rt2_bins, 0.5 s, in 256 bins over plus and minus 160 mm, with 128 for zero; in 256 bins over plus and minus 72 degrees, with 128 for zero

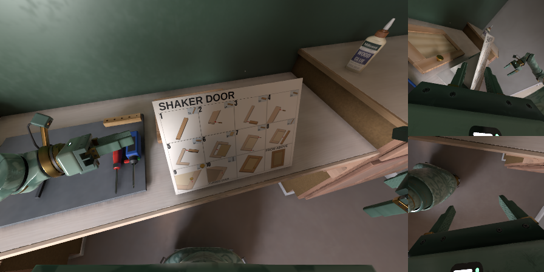R 280 -409 913, 1 0 -100, 57 -82 0, 100. L 405 192 968, 51 -85 -13, -71 -50 49, 40. Base. Head 0 53. Camera 179 0 1273, 60 0 -80, 0 -100 0

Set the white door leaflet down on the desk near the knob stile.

0 128 128 128 128 128 128 22 136 140 155 128 128 142 163 128 128 128 128 128
